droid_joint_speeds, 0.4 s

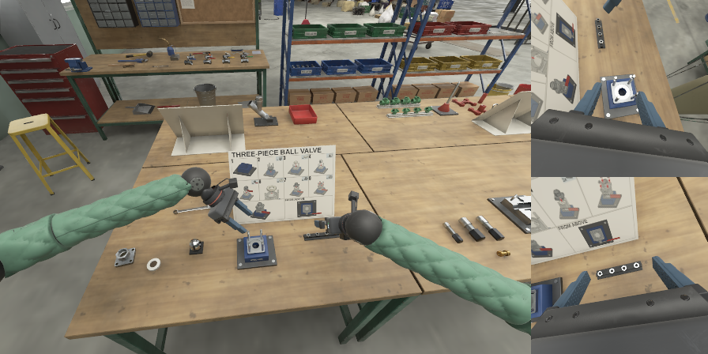R joints 19 55 -46 134 18 -75 -122, 611 -238 126, 64 6 -77, 9 -100 0, 110. L joints 46 50 -66 118 92 -61 132, 595 66 156, -15 -67 -72, -98 22 -1, 62. Torso joints 849. Base. Head 0 42. Camera 145 -1 765, 74 0 -67, 0 -100 0

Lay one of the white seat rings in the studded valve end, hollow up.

[0.00, 0.00, 0.00, 0.01, 0.00, 0.00, 0.00, 0.00, 0.37, -0.16, -0.15, -0.31, 0.09, -0.85, -0.91, 0.44, 0.000, 0.000, 0.000, 0.000, 0.00, 0.00]
